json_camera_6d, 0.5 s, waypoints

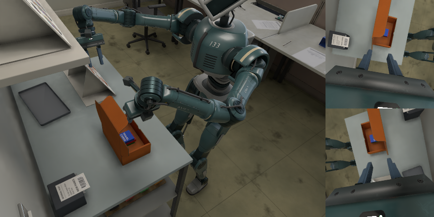R -298 -202 1062, 16 91 38, -84 32 -43, 41. L -93 29 842, -29 39 88, 84 -33 43, 42. Base. Camera 983, 7 -72 -70
{"right": {"position": [-0.298, -0.202, 1.062], "rotation": [0.512, 0.255, -0.820, -0.845, 0.325, -0.426], "gripper": 0.041}, "left": {"position": [-0.093, 0.029, 0.842], "rotation": [-0.452, -0.862, 0.229, 0.843, -0.329, 0.425], "gripper": 0.042}, "base": [0.000, 0.000, 0.000]}

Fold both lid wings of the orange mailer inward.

{"right": {"position": [-0.307, -0.110, 1.151], "rotation": [0.511, 0.255, -0.821, -0.845, 0.326, -0.425], "gripper": 0.041}, "left": {"position": [-0.102, 0.121, 0.930], "rotation": [-0.452, -0.862, 0.228, 0.843, -0.330, 0.425], "gripper": 0.042}, "base": [0.000, 0.000, 0.000]}
